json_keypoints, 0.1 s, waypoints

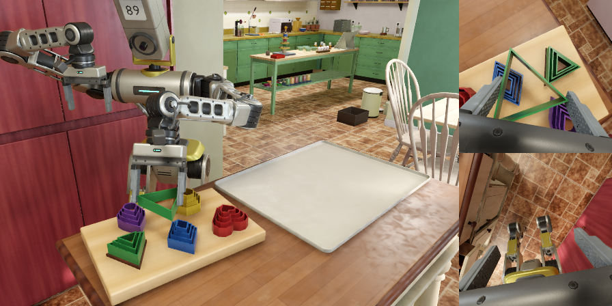R 324 -106 252, 0 0 -100, 0 -100 0, 110. L 629 207 143, 43 2 -90, 5 -100 0, 91. Base. Camera 1269 465 546, -91 -14 -40, -15 99 1
{"right": {"points": [324.3, -106.2, 372.0, 324.4, -41.3, 251.9, 324.4, -171.3, 252.0]}, "left": {"points": [577.0, 203.8, 250.9, 631.6, 151.2, 142.6, 625.5, 261.9, 142.5]}, "base": [0.0, 0.0, 0.000]}

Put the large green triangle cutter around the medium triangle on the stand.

{"right": {"points": [324.1, -107.0, 372.0, 324.2, -42.0, 252.0, 324.1, -172.0, 252.0]}, "left": {"points": [639.1, 140.6, 236.1, 701.6, 98.2, 128.4, 680.1, 203.9, 128.3]}}
